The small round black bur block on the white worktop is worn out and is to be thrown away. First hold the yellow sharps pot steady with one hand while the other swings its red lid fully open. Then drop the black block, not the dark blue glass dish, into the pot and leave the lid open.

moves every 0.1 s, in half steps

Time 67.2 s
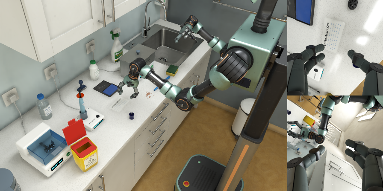C542 R562692591461500408559423475045t500469645i512531647m488530647e647721605 L485758541475596510592527471049t500536645i512470646m488470647e564721492

L544514582525496471500i500502500m500502500
L540516571520498472500t500488498i500509499m500509498
L534512557518498475500t500498500i500502500m500501500
L530510544514498480500i500497500m500497500
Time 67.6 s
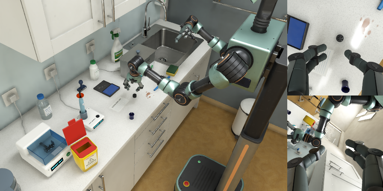C542 R562692591461500408559423475045t500469645i512531647m488530647e647721605 L494762557494597524596512476036t500528644i512474646m488475646e562718497

L522506532508498486500
L512502514504500493500
hold
hold
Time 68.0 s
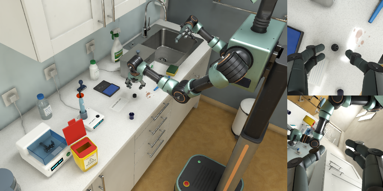C542 R562692591461500408559423475045t500469645i512531647m488530647e647721605 L497763562501596528597506477045t500532645i512469646m488469646e561716499

hold
hold
hold
L500498497
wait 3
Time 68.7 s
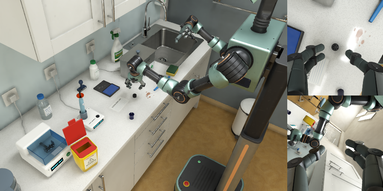C542 R562692591461500408559423475045t500469645i512531647m488530647e647721605 L496763561501596528597506477045t500532645i512469646m488469646e561716499

L503524497
L504550496
L504562496
L501552501
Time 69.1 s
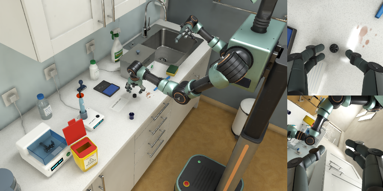C542 R562692591461500408559423475045t500469645i512531647m488530647e647721605 L497773561501596528597506477045t500532645i512469646m488469646e561717498

L502546504
L502534504
L501518501
hold
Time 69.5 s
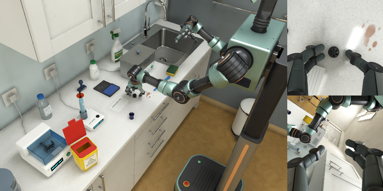C542 R562692591461500408559423475045t500469645i512531647m488530647e647721605 L497779562501596528597506477045t500532645i512469646m488469646e561716498

hold
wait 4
L503498500
hold
hold
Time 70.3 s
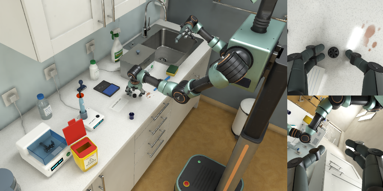C542 R562692591461500408559423475045t500469645i512531647m488530647e647721605 L497779562501596528597506477045t500532645i512469646m488469646e561716498

hold
L500500497
L500502497
L501506499
L503508497
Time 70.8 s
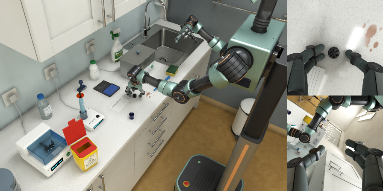C542 R562692591461500408559423475045t500469645i512531647m488530647e647721605 L497780562501596528597506477046t500532645i512469646m488469646e560716498

L503508497
L503498497
hold
hold
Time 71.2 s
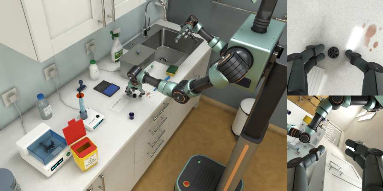C542 R562692591461500408559423475045t500469645i512531647m488530647e647721605 L497780562501596528597506477046t500532645i512469646m488469646e560716498

L501498499
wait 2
Lt500496500i500504500m500505500
hold
Lt500495500
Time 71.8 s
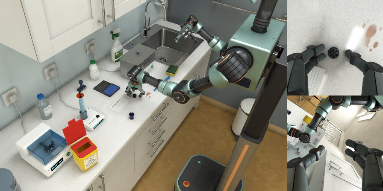C542 R562692591461500408559423475045t500469645i512531647m488530647e647721605 L497780562501596528597506477041t500530645i512471646m488472646e560716498

Lt500496500i500504500m500505500
Lt500496500i500504500m500504500
Lt500496500i500504500m500504500
Lt500496500i500504500m500504500
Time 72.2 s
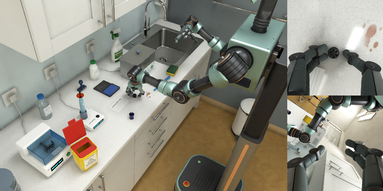C542 R562692591461500408559423475045t500469645i512531647m488530647e647721605 L497780562501596528597506477032t500525645i512475646m488477646e560716498

Lt500496500i500504500m500504500
Lt500496500i500504500m500504500
Lt500496500i500504500m500504500
Lt500496500i500504500m500504500
